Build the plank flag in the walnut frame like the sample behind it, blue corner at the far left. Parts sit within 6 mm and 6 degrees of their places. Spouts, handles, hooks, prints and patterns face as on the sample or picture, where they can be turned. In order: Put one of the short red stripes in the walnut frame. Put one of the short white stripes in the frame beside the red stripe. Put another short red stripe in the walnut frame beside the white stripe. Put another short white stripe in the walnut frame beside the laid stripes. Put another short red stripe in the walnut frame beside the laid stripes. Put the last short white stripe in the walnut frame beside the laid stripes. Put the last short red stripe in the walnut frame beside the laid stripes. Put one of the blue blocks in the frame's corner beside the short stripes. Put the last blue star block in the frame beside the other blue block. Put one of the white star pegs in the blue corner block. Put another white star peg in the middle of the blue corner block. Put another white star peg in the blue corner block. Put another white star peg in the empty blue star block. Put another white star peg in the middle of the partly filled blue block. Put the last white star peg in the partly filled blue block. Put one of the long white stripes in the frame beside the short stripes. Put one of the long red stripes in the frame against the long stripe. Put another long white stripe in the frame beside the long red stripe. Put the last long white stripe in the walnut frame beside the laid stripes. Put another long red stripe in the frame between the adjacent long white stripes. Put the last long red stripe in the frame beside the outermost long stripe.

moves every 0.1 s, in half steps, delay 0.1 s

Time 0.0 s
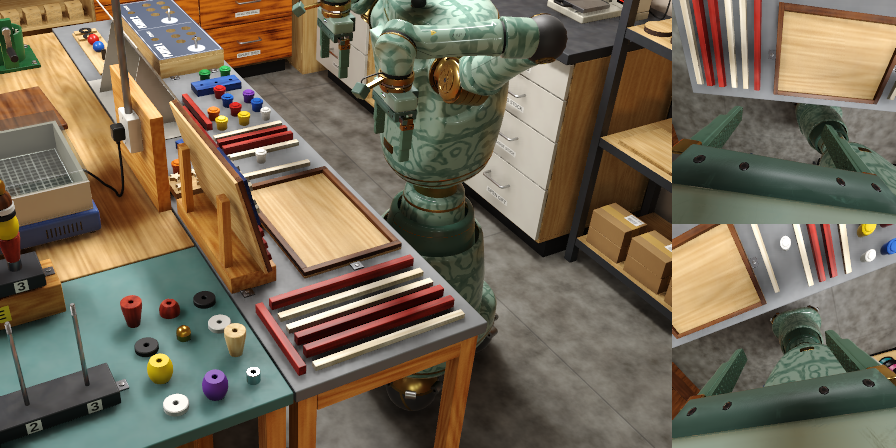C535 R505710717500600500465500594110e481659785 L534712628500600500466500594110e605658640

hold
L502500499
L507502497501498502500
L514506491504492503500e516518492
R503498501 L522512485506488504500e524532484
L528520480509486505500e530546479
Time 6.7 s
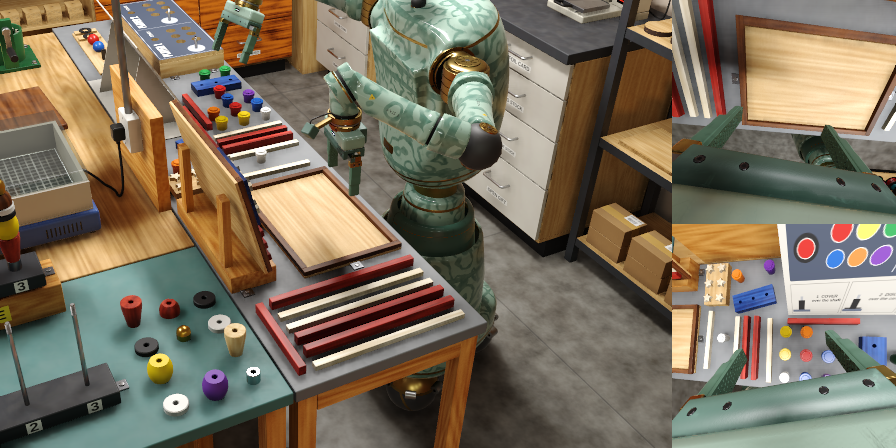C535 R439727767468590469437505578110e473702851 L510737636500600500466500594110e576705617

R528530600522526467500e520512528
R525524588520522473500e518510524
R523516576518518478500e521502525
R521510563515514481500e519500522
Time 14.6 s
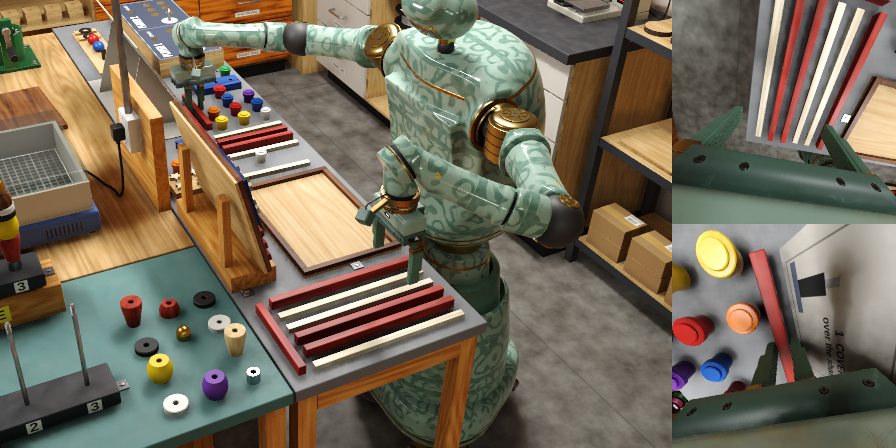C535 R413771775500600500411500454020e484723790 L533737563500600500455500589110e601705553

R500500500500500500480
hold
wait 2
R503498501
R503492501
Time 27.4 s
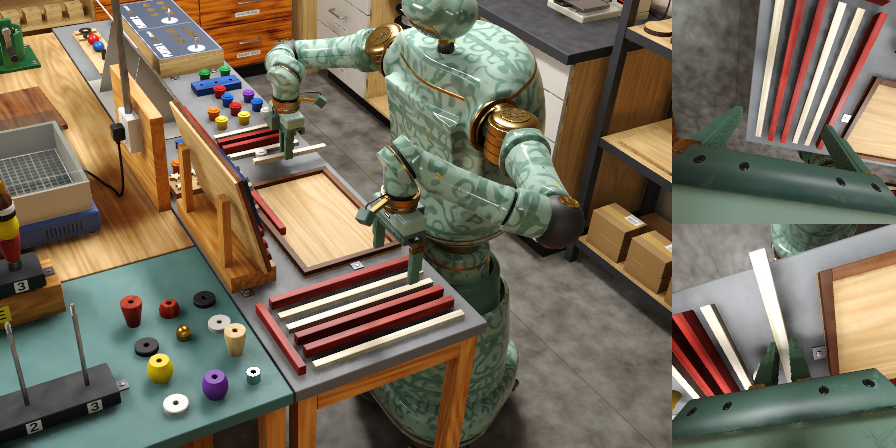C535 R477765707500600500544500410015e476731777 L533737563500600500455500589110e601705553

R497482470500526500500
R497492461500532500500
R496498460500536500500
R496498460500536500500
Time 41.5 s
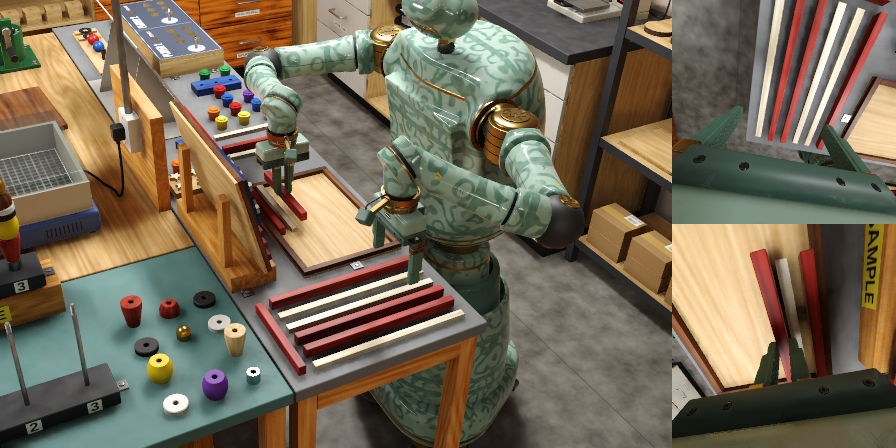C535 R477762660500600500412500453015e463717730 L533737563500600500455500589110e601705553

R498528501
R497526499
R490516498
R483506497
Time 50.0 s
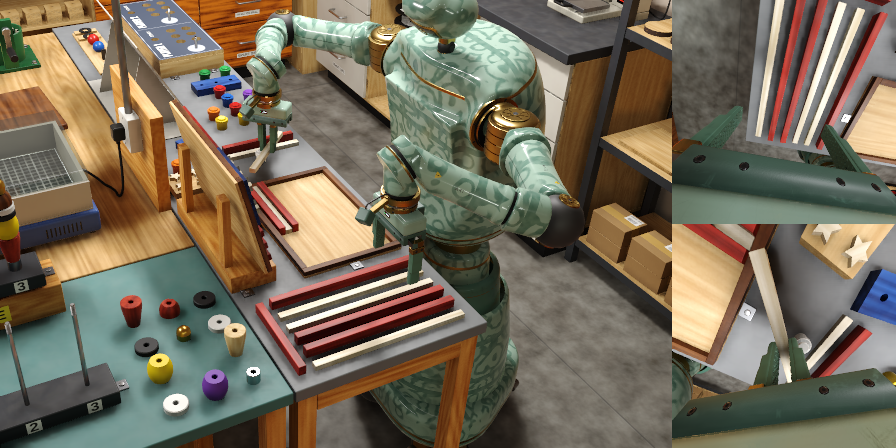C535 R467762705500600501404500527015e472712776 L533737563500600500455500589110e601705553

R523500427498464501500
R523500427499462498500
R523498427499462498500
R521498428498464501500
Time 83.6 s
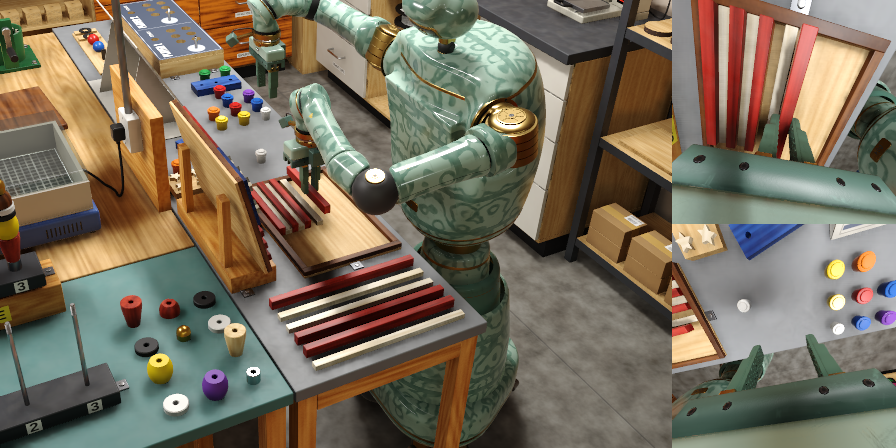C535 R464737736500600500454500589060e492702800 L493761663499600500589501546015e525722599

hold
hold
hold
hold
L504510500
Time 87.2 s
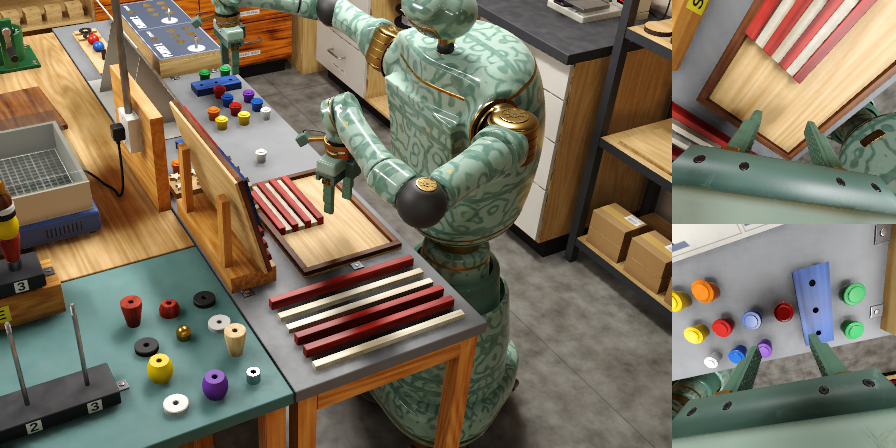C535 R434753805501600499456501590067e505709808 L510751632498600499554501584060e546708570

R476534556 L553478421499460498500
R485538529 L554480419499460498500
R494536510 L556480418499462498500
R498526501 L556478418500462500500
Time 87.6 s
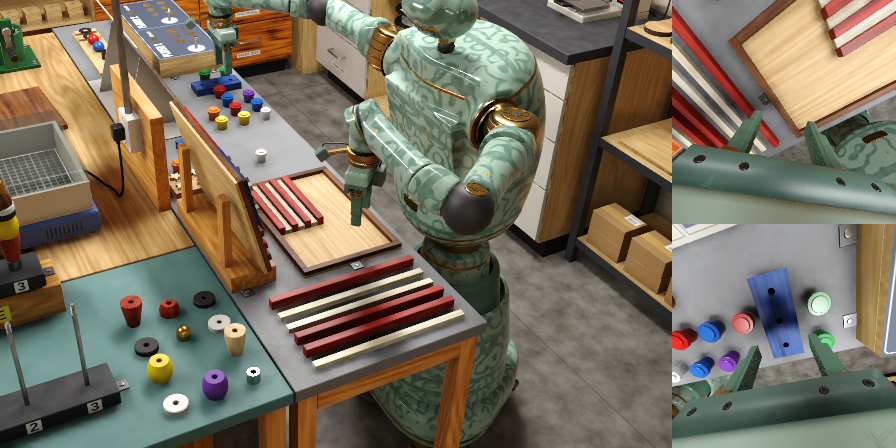C535 R429761818501600499456501590067e499707805 L521747615499600499528501596060e566704558

R499512498 L554478419500460500500
R499504498 L554478419499460498500
L554480419499460498500
L554480419499462498500
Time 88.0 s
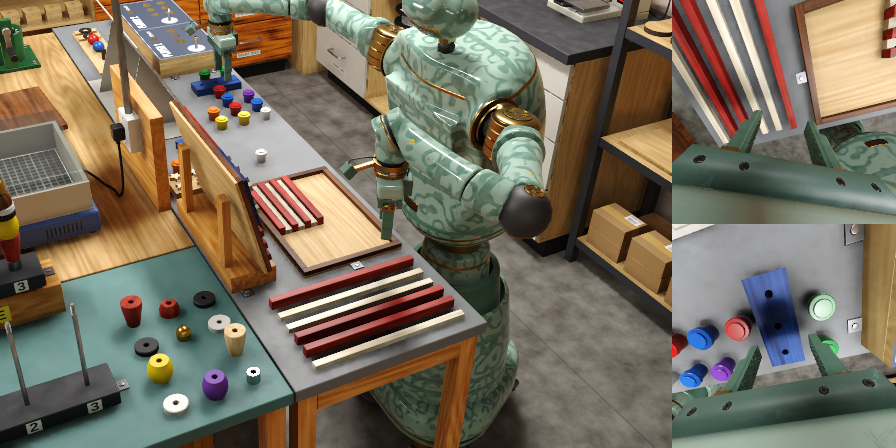C535 R429764818500600500456500590067e499708805 L533743598499600499499501600060e589701553

L554480419499462498500
L556478418499460498500
L553480421499462498500
L541484438499470498500
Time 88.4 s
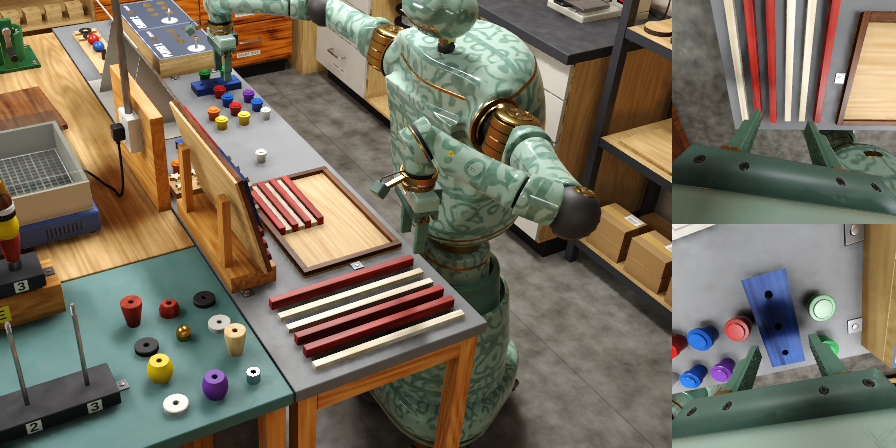C535 R428764818500600500456500590067e499708805 L544738581499600499471500596060e610701554

L528490458497480499500
L517494474497488499500
R501500502 L509496487499494498500
L505498493
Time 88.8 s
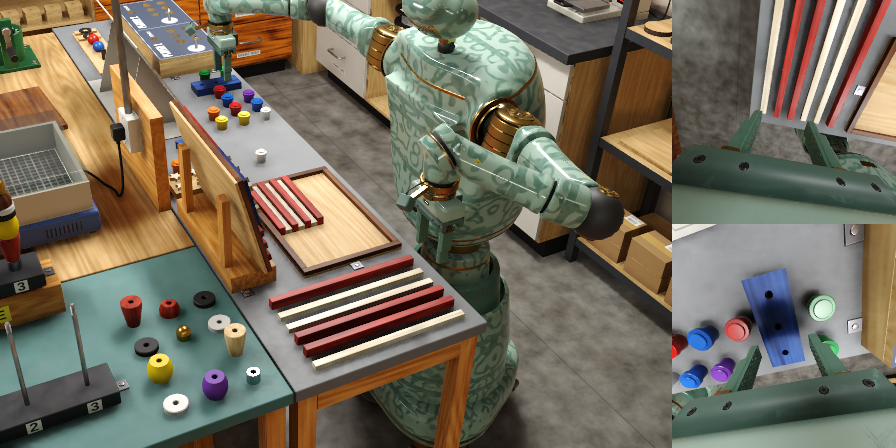C535 R428764818500600500456500590067e499708805 L551736571499600499455501590060e619703556

hold
hold
hold
hold
R500510496500498500500
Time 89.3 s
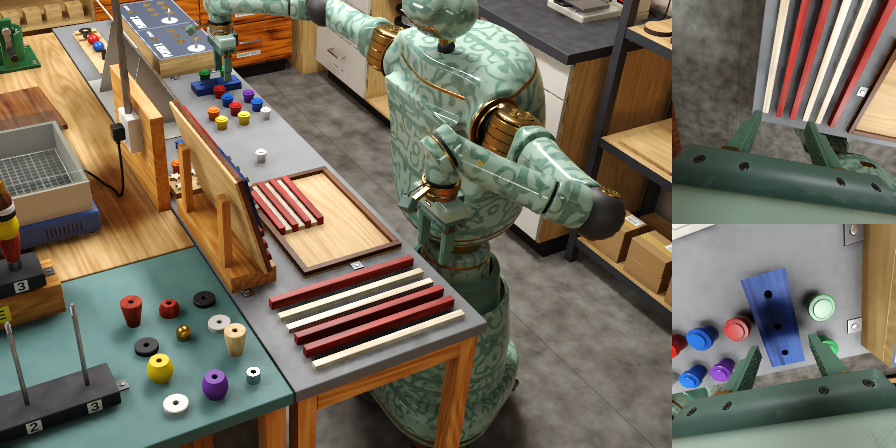C535 R428764818500600500456500590067e499708805 L551736571500600499455501589060e619703556

R499522494499496503500
R500528496
R502528499
R499518498
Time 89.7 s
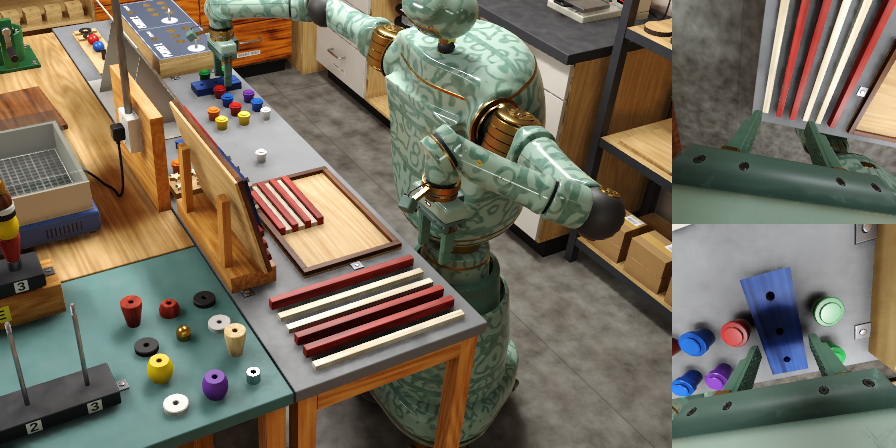C535 R428769817499600500455500589067e500708805 L551736571500600499455501589060e619703556

hold
hold
R503500501500500500460
R503500501500500500460
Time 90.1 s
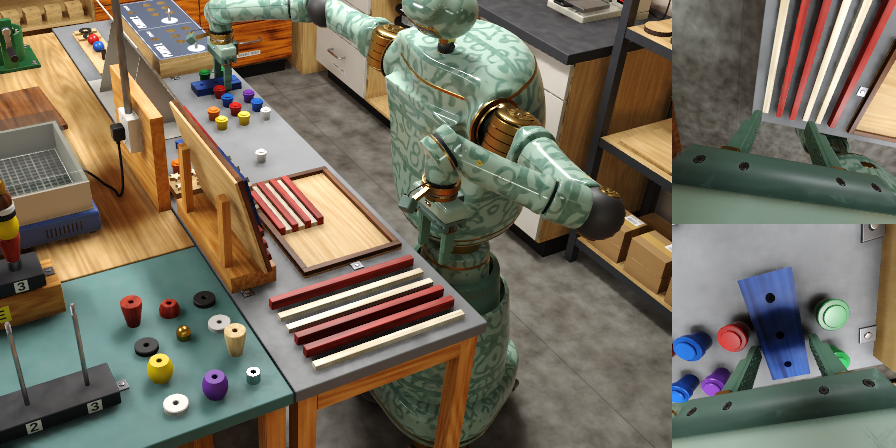C535 R428771817499600500454500589065e499708805 L551736570500600499455501589060e619703556

R501500502500500500460
R500500500500500500490
R500500500500500500490
R500500500500500500490
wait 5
R502492499
R502484499
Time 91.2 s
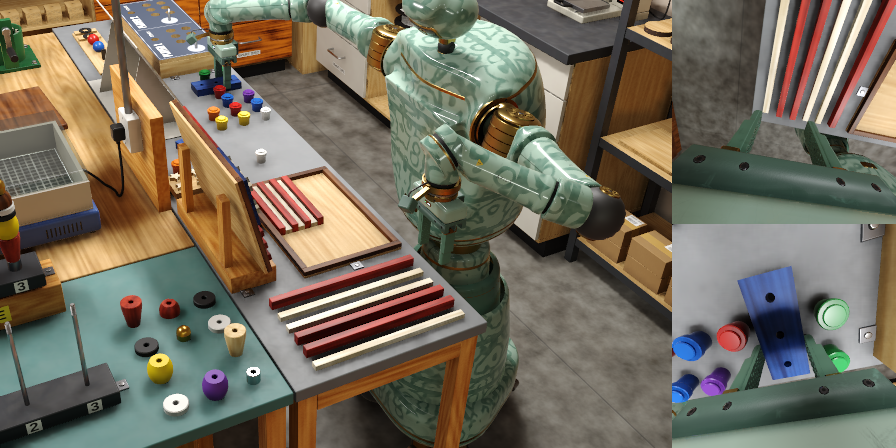C535 R428771817499600500455500589055e499708805 L551736571500600499455501589060e619703556

R501474502
R500466500
R506460495
R517458490
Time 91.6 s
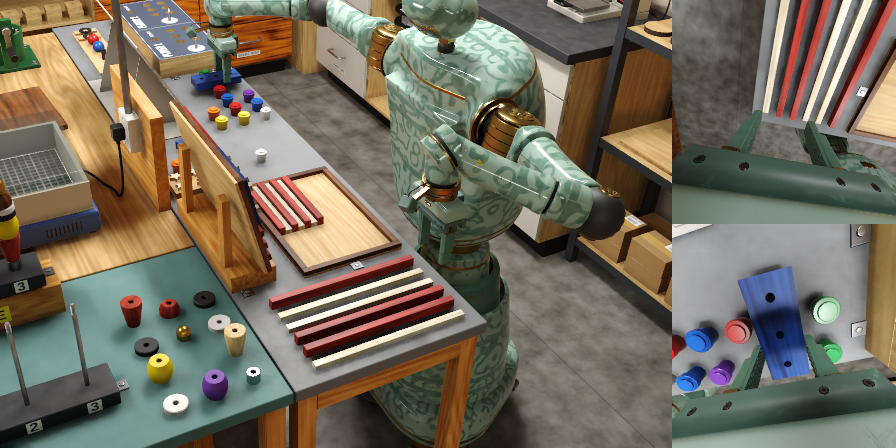C535 R428765817499600500455500589055e500708805 L551736571500600499455501589060e619703556

R548470470e546516522
R575482448e573528532
R592492438499500498500e584532531
R595496434e578524524
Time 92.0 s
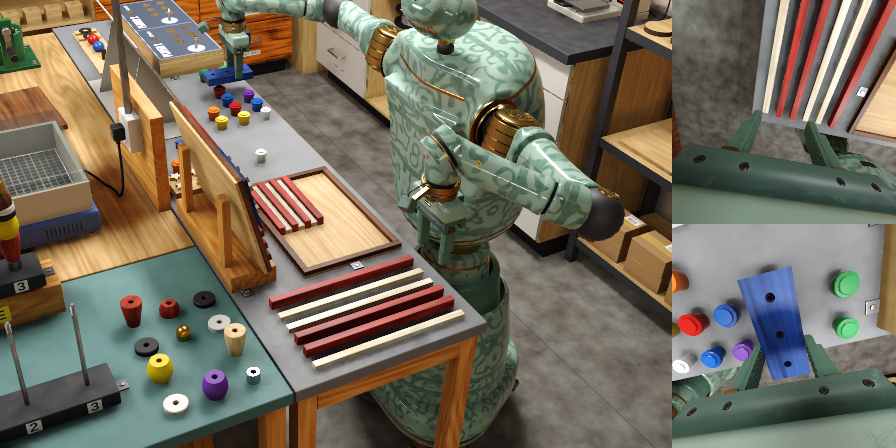C535 R440759809498600500455499589055e510711810 L551736571500600499455501589060e619703556

R590500428499498498500e567516519
R581500419499494498500e554508512
R569500409500486496500e535500503
R557498402500482496500e512496501
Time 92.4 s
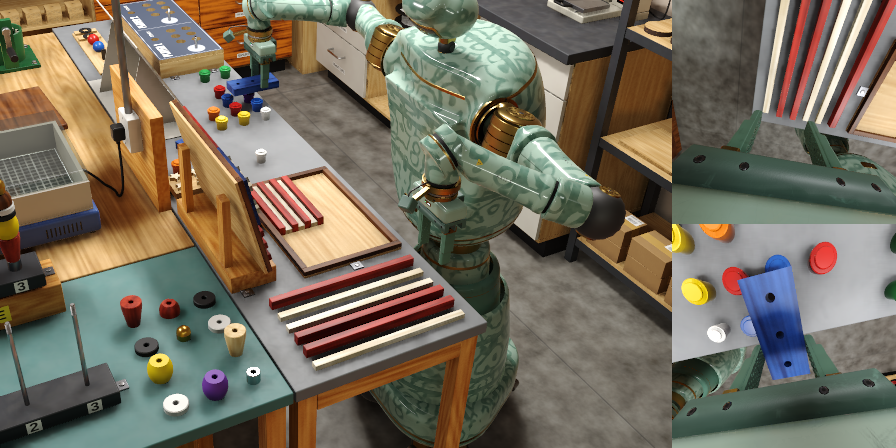C535 R458759793499600501452498588055e525715815 L551736570500600499455501589060e619703556

R545498396498478496500
R539500392499476498500
R536500390501474497500
R530498388501474497500e439486489
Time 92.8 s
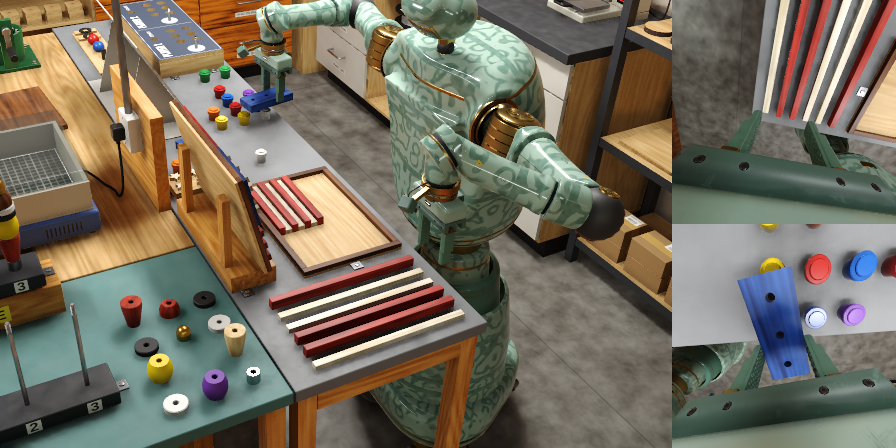C535 R468759771500600502438498579055e525713815 L551736571500600499455501589060e619703556

R525498386501472497500e423488479
R523498387499472498500
R523500387501470497500
R521500386501470497500
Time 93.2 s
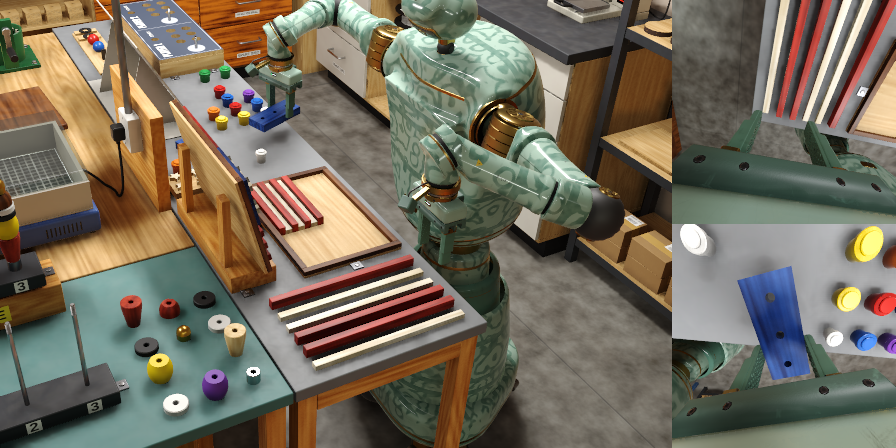C535 R473758748500600504424497564055e509709810 L551736571500600499455501589060e619703556

R519500387501470497500
R518498385499470498500e394474418
R516498386499468498500
R514498387501468497500
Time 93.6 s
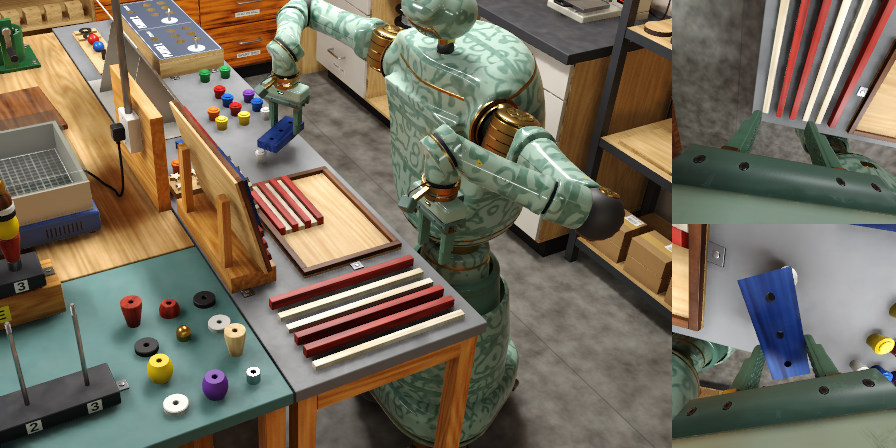C535 R477758724499600506411497546055e487704795 L551736571500600499455501589060e619703556

R513498385501470497500
R515498384501470497500
R515500384501468497500
R513500385501468497500
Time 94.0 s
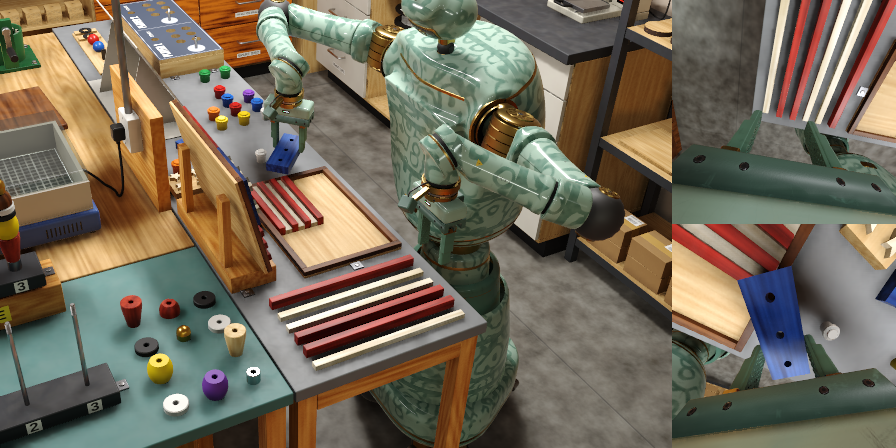C535 R479758700499600508403497525055e469700770 L551736570500600499455501589060e619703556

R513498385499468498500
R514498387500468500500
R514498387500468500500
R513498385501468497500
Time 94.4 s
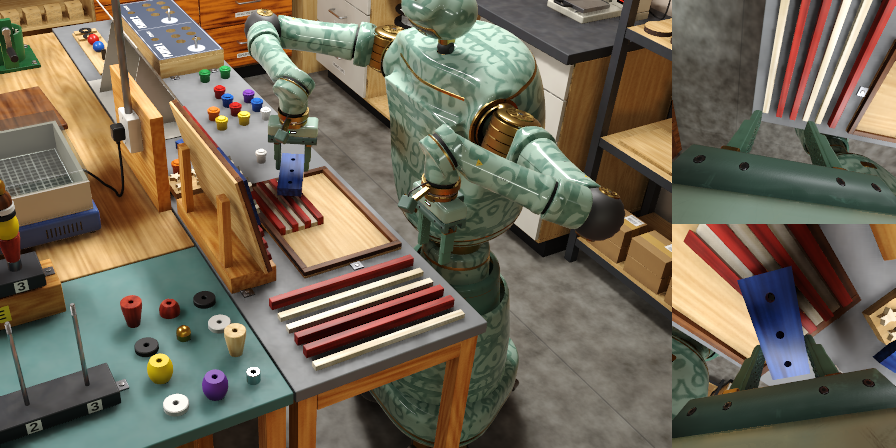C535 R482758676498600510400498501055e463698743 L551736570500600499455501589060e619703556

R513500385501470497500
R515500384500470500500e520518384
R514498387500468500500
R514498387499468498500
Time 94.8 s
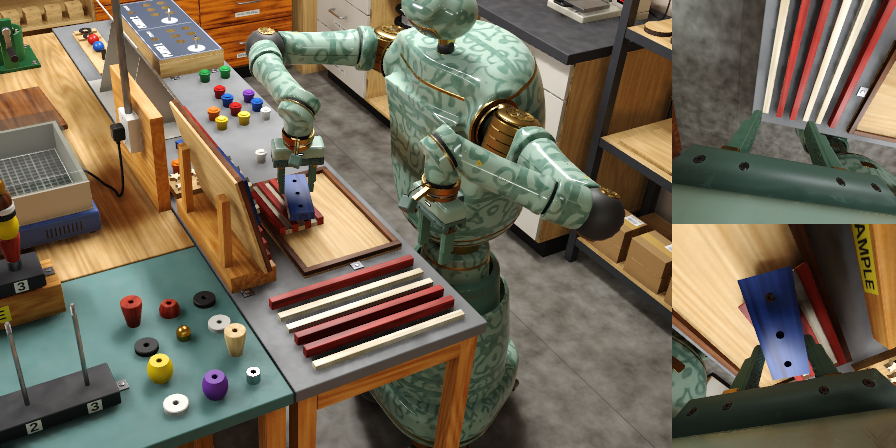C535 R485757652497599511402499479055e465700718 L551736570500600499455501589060e619703556

R513500385500468500500
R514504391500470500500
R510510420500478500500
R506514453500486500500
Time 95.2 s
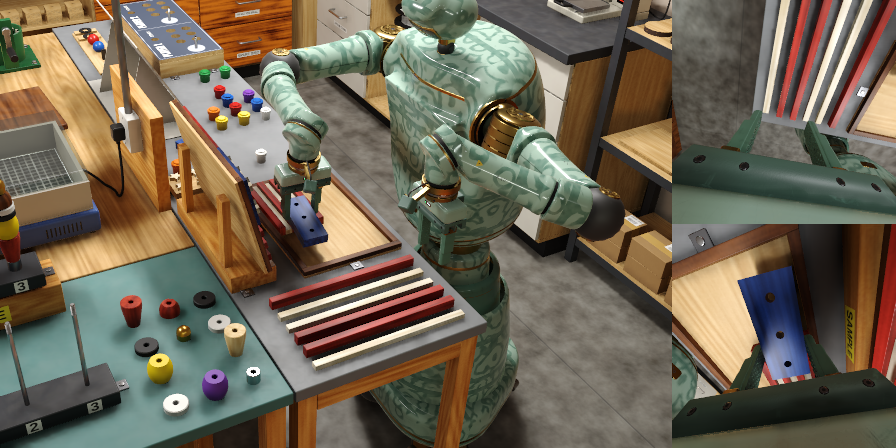C535 R487758629495599512409501458055e475703696 L551736570500600499455501589060e619703556

R504514476
R503508488
R502504495498498501500
hold
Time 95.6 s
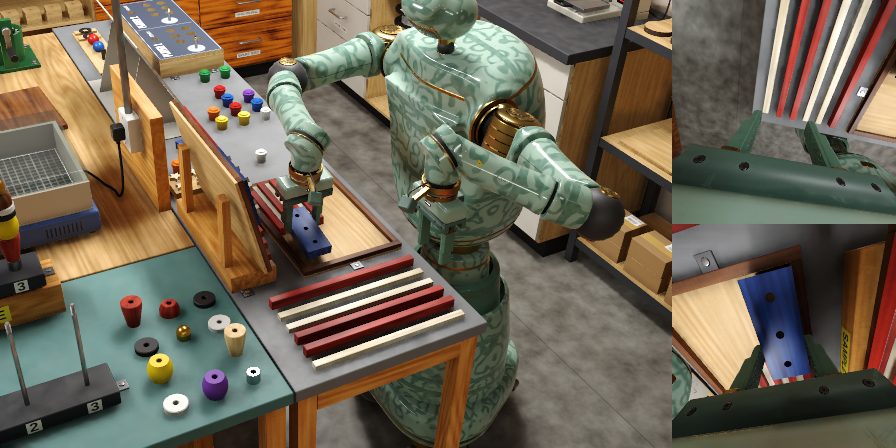C535 R488760624495599511411500454055e479706689 L551736570500600499455501589060e619703556

hold
hold
hold
R502510499
R501520497
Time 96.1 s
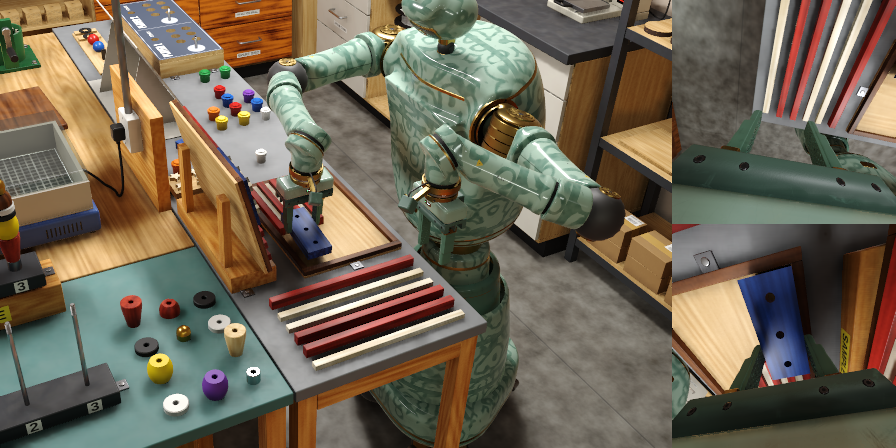C535 R488760624494599511411500453055e479706689 L551736570500600499455501589060e619703556

R502522495
R504516494
R505508496497500499500
R502504499495500498500
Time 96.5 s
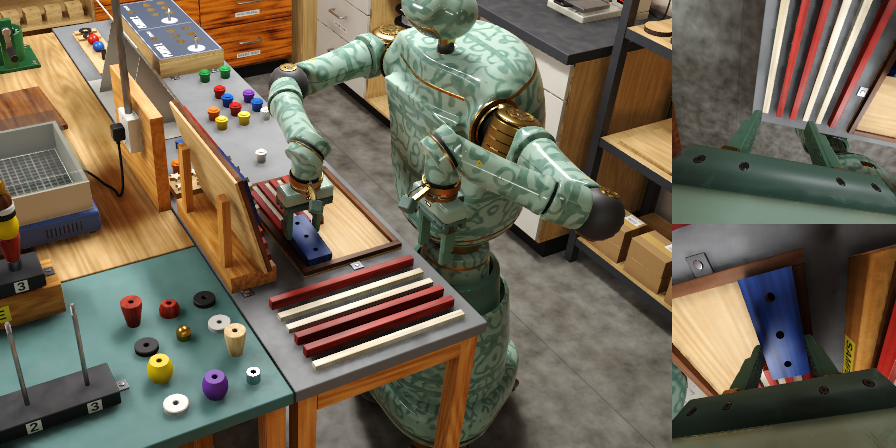C535 R488765623494599511411500454055e480709688 L551736570500600499455501589060e619703556

R502502499494500496500
R502502499494500496500
R502504499494502496500
R503504501494502496500
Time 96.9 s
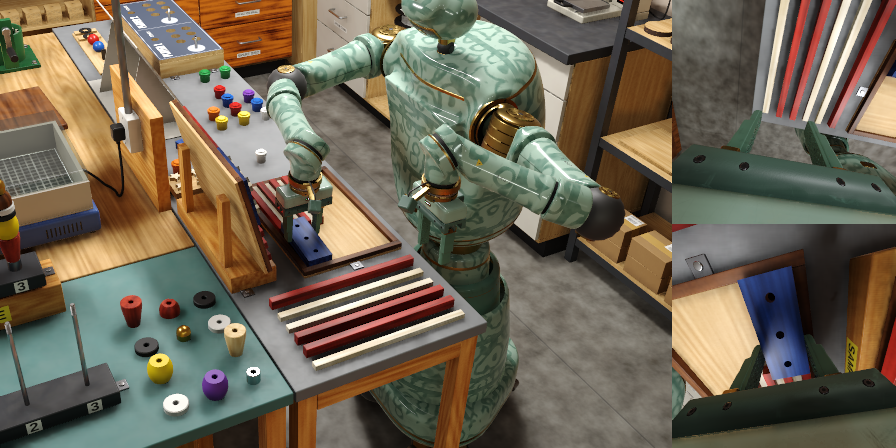C535 R488766623496600508412500453055e479711690 L551736570500600499455501589060e619703556

R503504501494500496500
R501506502495500498500
R501506502495500498500
R499506503495500498500
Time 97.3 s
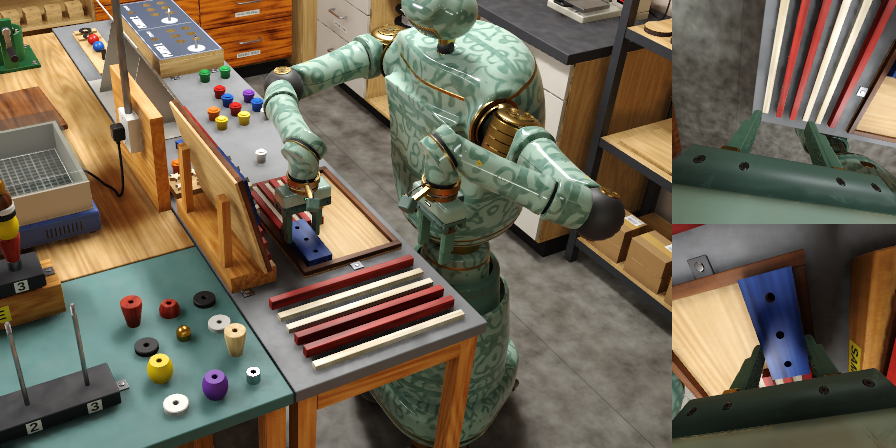C535 R488767623498600504411500454055e477713692 L551736570500600499455501589060e619703556

R498506501495500498500
R495506498
R496504497497500499500
hold
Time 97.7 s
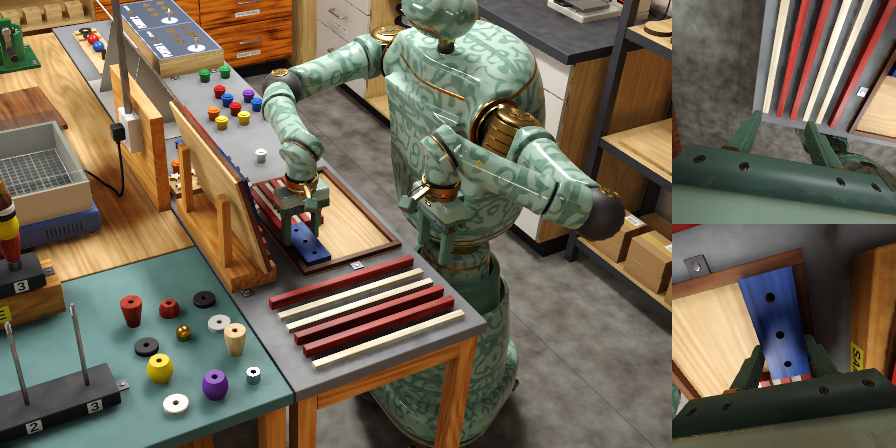C535 R487769623499600500411500454055e476715694 L551736570500600499455501589060e619703556

R498500501
hold
hold
R498500501500502500510
R498500501500502500505
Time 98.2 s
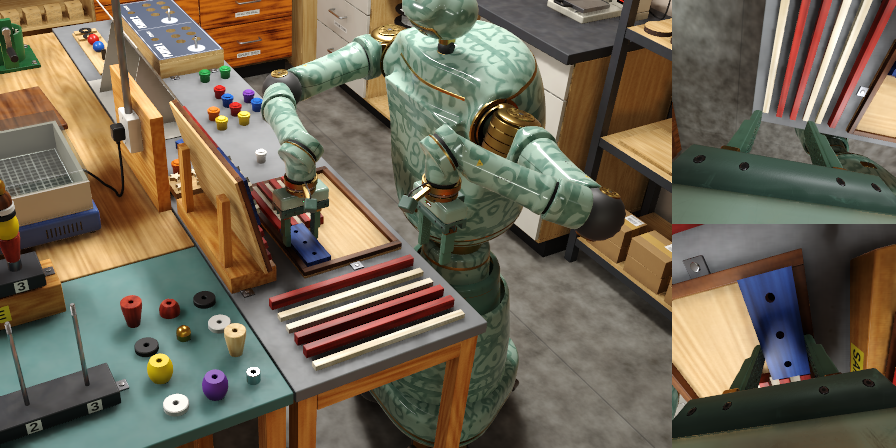C535 R487769623500600500412500453055e476715694 L551736570500600499455501589060e619703556

hold
hold
R501496502
R501490502
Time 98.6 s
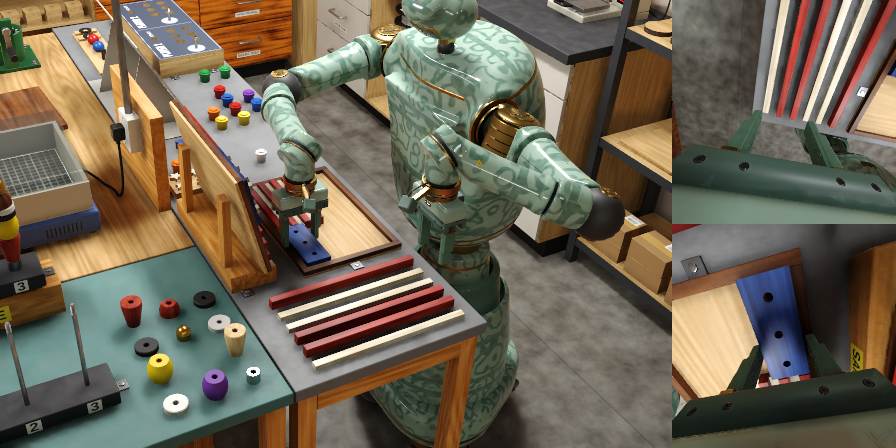C535 R487769623500600500411500454060e476715695 L551736570500600499455501589060e619703556

R501482502
R501476502
R496472506500498500507
R490468516503498501500
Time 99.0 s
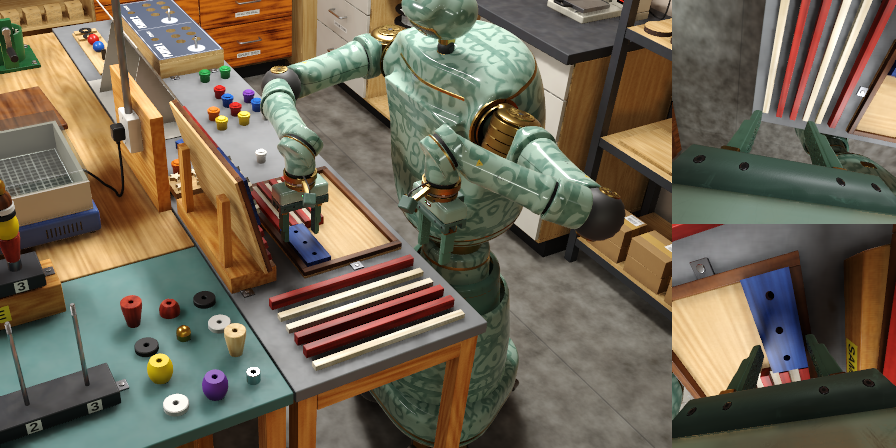C535 R487765623500600500411500454060e475713695 L551736570500600499455501589060e619703556

R475472541503498501500
R455484568503496501500e466498563
R442496588504492503500
R440502593504492503500
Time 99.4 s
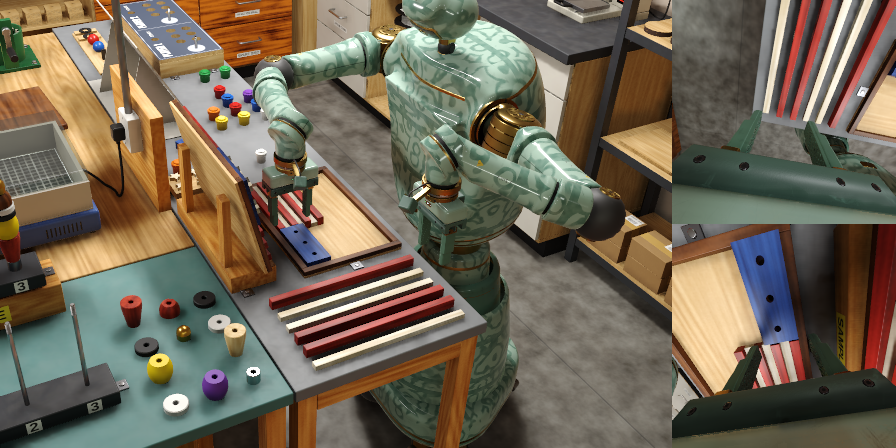C535 R480761634499600501413500451067e471710702 L551736570500600499455501589060e619703556

R439504596505494502500
R439502596505494502500
R439502596506492504500
R439502594506492504500
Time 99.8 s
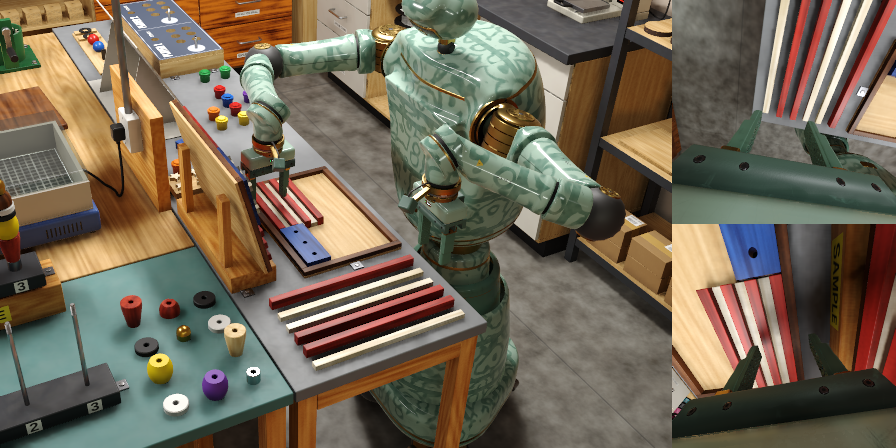C535 R467761654497600504415499447067e464711721 L551736570500600499455501589060e619703556

R439504594505494502500
R439502594505494502500e500512582
R439502594505494502500
R440502593506494504500
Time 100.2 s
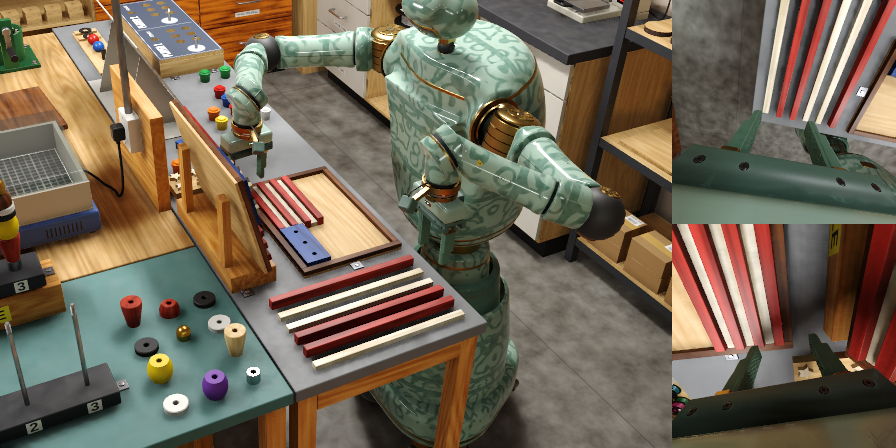C535 R453762674495600507418500443067e462712739 L551736570500600499455501589060e619703556

R440502593506492504500
R440502593504492503500
R439502594504494503500
R439502594504494505500
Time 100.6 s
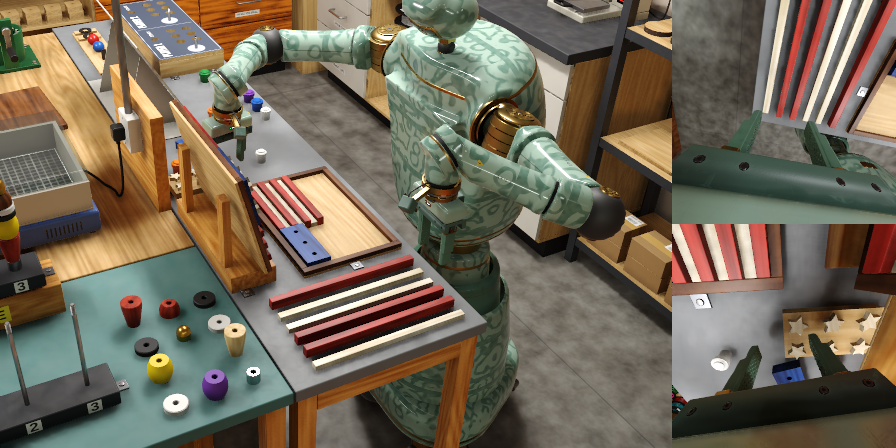C535 R440762694493599509421500438067e464714755 L551736570500600499455501589060e619703556

R440502593506494504500
R440502593506494504500
R449506578504494503500
R466512554
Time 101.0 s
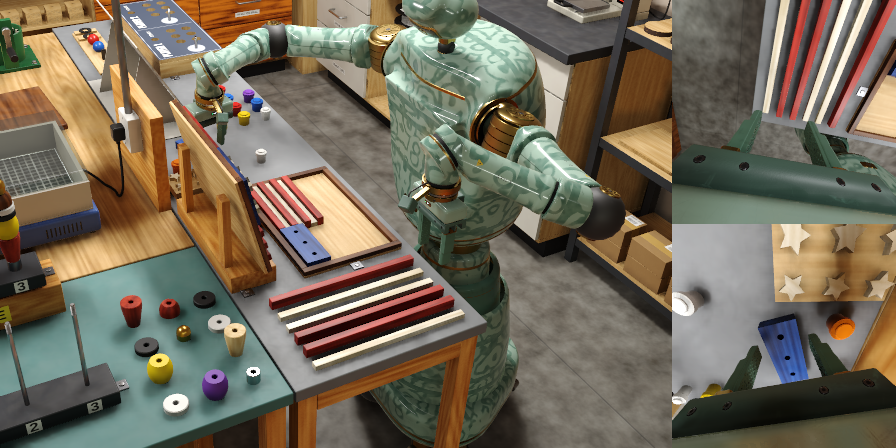C535 R427763713490599512424501435067e468715767 L551736570500600499455501589060e619703556

R482514531503498501500
R491508513
R496504506501500502500
hold
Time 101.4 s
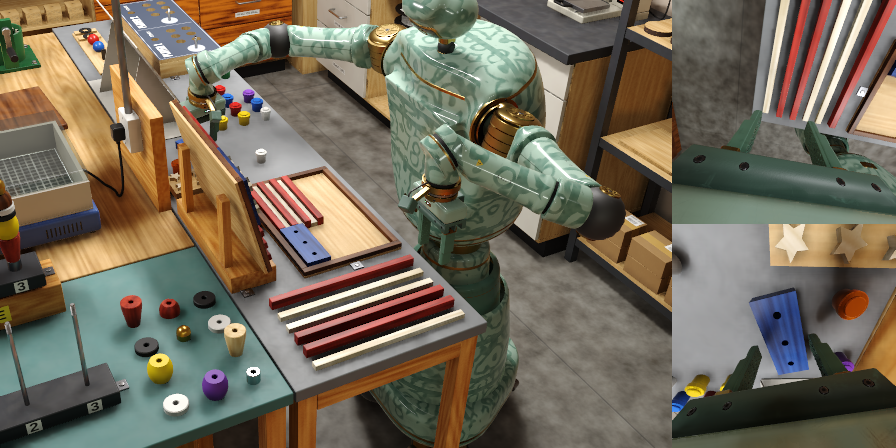C535 R423766719490599513425501433067e470717771 L551736570500600499455501589060e619703556

hold
R500498500
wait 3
R500506500
R498514501500498500500
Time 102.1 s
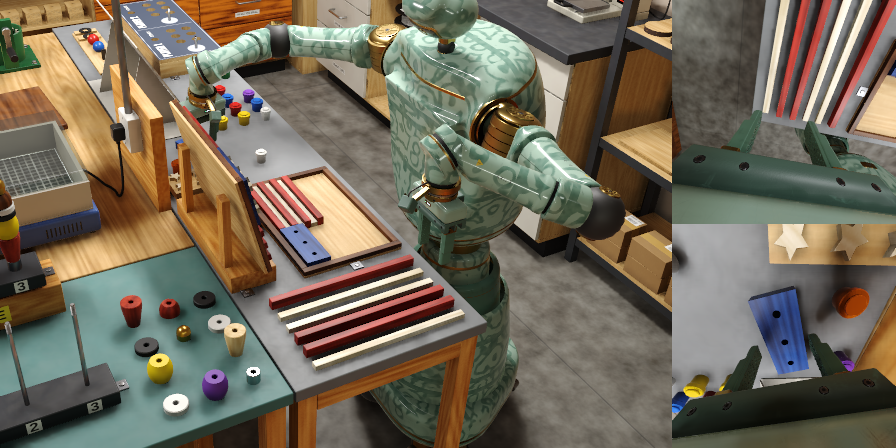C535 R423766719489599513425501434067e470717771 L551736570500600499455501589060e619703556

R498518501
R500516500
R500510500
hold
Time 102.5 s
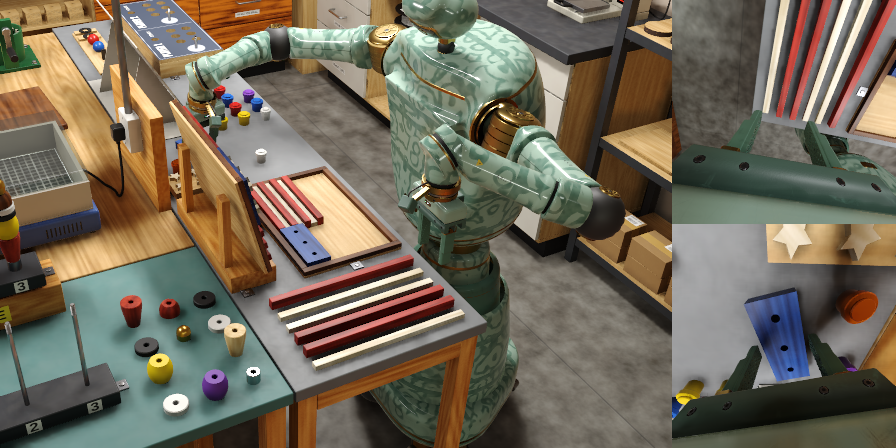C535 R422769719489599513426501433067e470718771 L551736570500600499455501589060e619703556

R500500500
R502500499500500500460
R502500499500500500460
R501498502500500500460
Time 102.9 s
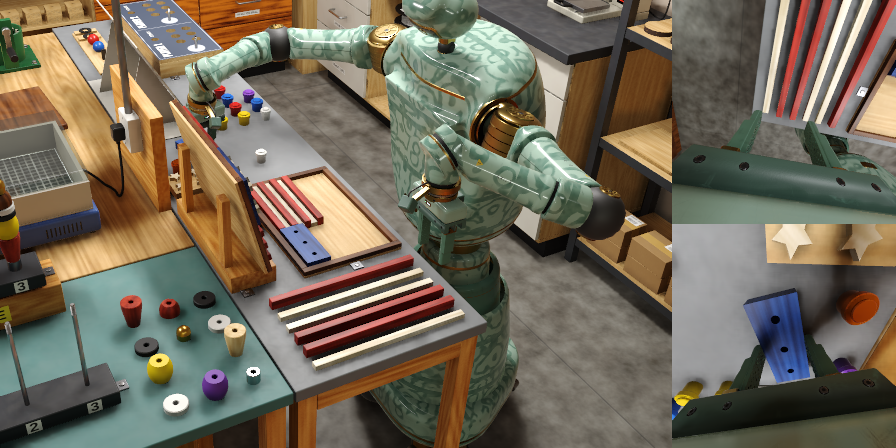C535 R422770719489599513426501433055e470719771 L551736570500600499455501589060e619703556

R501498502500500500490
R500498500500500500490
R500492500500500500490
R500484500
R501474502
R503466501
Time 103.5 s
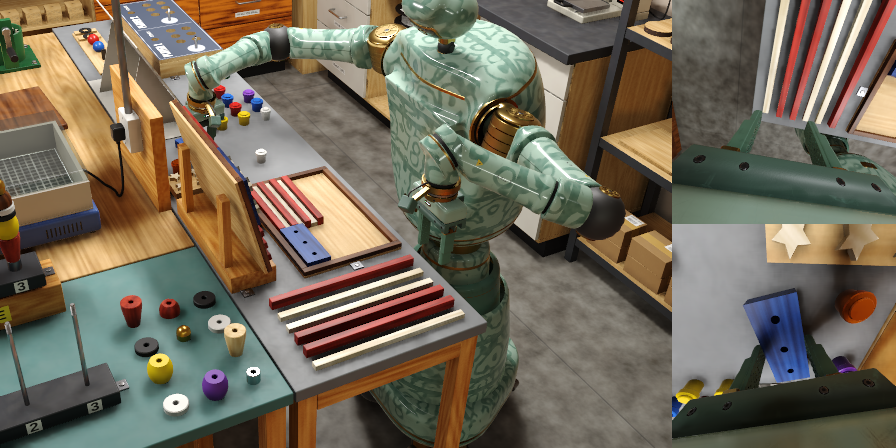C535 R422768719489599513426501433055e470718771 L551736570500600499455501589060e619703556

R506460495
R515458486501502502500
R538470459503504501500
R559484434503506501500
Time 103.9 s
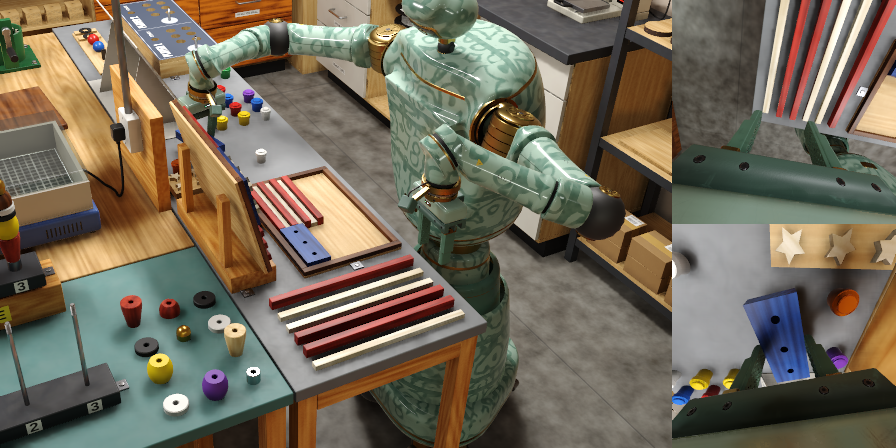C535 R424761718489598513425500433055e469714771 L551736570500600499455501589060e619703556

R570492420503506501500
R573496416503506501500
R574498418503506501500
R574498418501506502500
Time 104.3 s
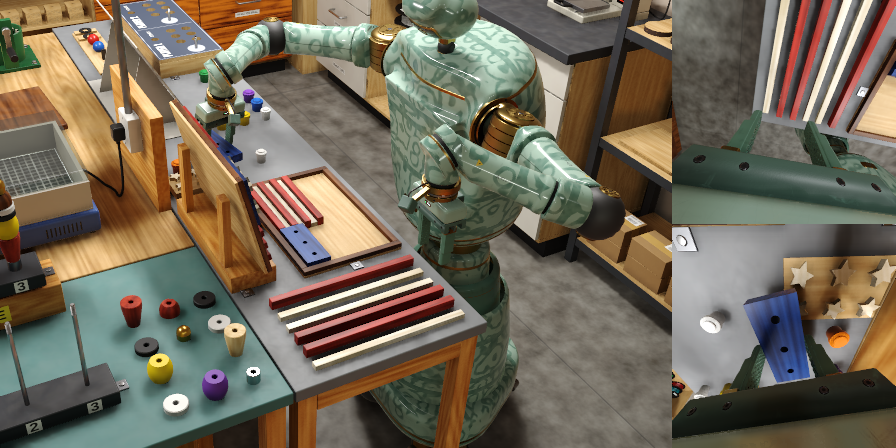C535 R438758702488598516423501437055e466711762 L551736570500600499455501589060e619703556

R576496417500506500500
R576496417502506499500e486486420
R573498416503506501500
R573498416503506501500
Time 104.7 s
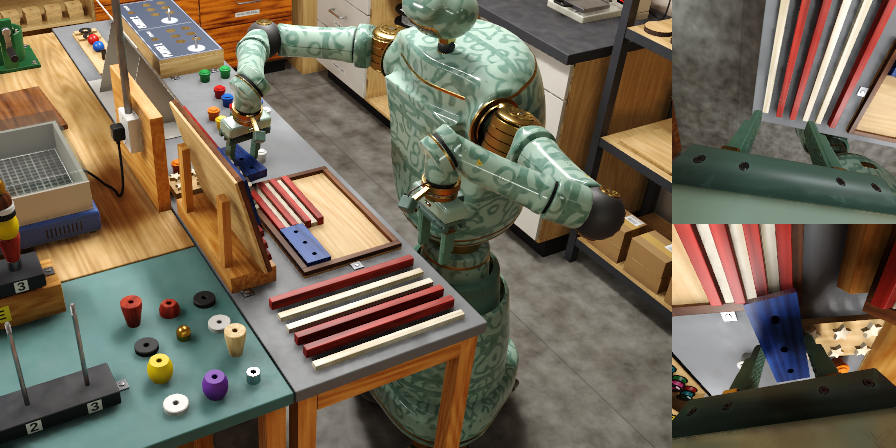C535 R454758685488598518420501440055e462707747 L551736570500600499455501589060e619703556

R574498418501506502500
R574498418501506502500
R575498420503506501500
R574496418503506501500e523488400
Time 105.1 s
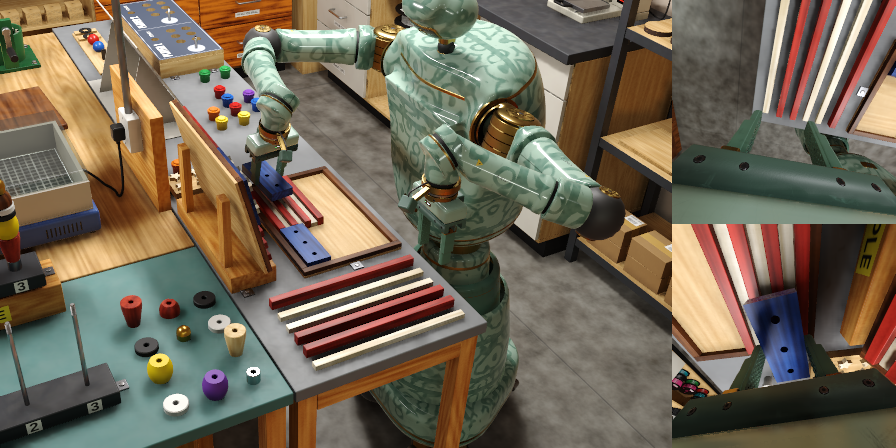C535 R469758667487597521417501444055e463702726 L551736570500600499455501589060e619703556

R574496418501506502500
R574496418501506502500
R574496418501506502500
R574498418501506502500
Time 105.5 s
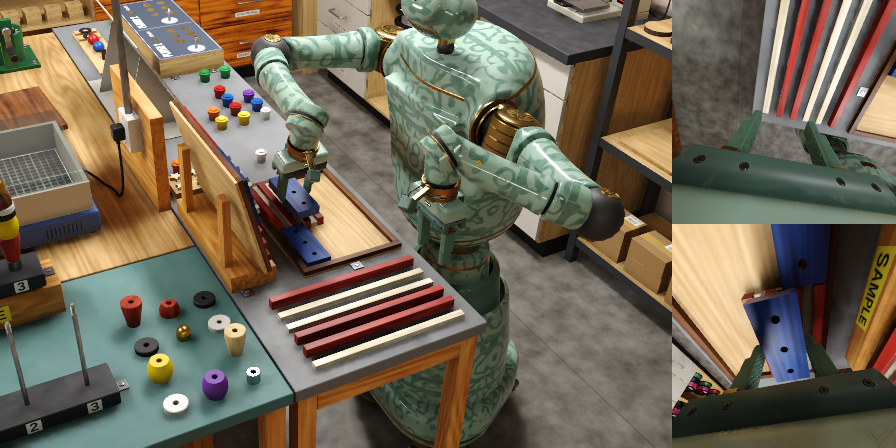C535 R485758649487596524414501448055e470699704 L551736570500600499455501589060e619703556

R573498416501506502500
R569500422501506502500e565508418
R551508444500504500500e548518444
R529516468e529516468
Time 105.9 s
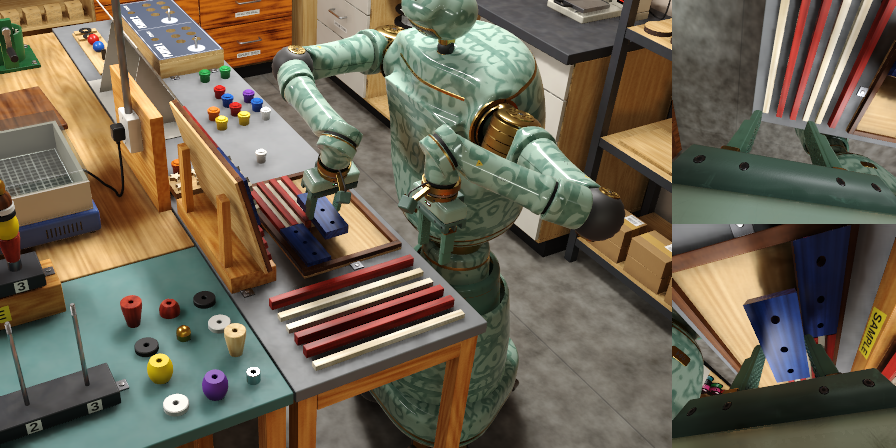C535 R501758632486596526412500453055e484698685 L551736570500600499455501589060e619703556

R513512485
R505506493
R503502496
hold
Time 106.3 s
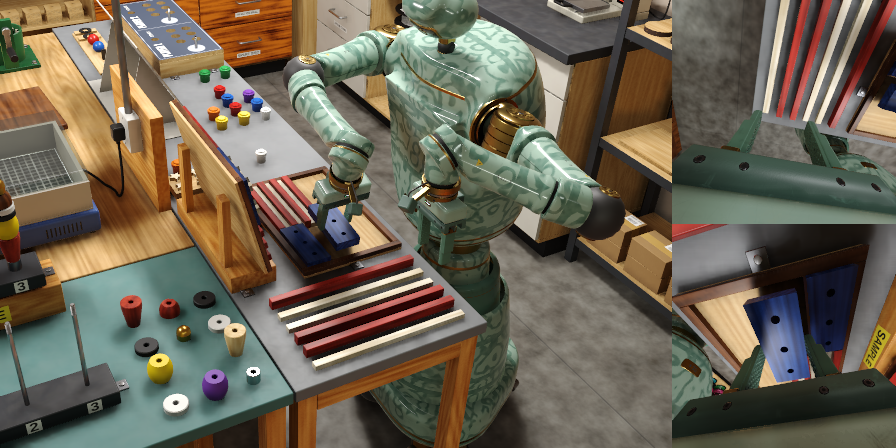C535 R505760627487596526412501453055e488700680 L551736570500600499455501589060e619703556

hold
hold
hold
R500512500501502502500
R500522500
